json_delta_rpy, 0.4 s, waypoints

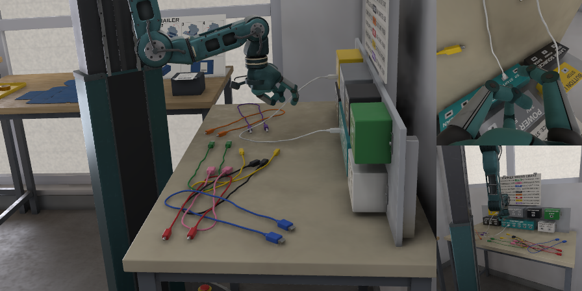R 180 368 130, -8 64 -76, -9 76 65, 38, tips 0 29 107, 22 13 152, -23 13 152. Base. Camera 1424 -544 554, -83 46 -33, 51 86 -7

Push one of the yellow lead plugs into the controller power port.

{"arm": {"position": {"x": 46.5, "y": -82.8, "z": -49.5}, "rotation": {"roll": -0.3, "pitch": -0.4, "yaw": 25.8}, "grip": 0.26, "thumb": {"thumb_x": 0.0, "thumb_y": -0.1, "thumb_z": -0.7}, "index": {"index_x": 0.1, "index_y": -0.5, "index_z": -0.1}, "middle": {"middle_x": 0.2, "middle_y": 0.1, "middle_z": 0.0}}}
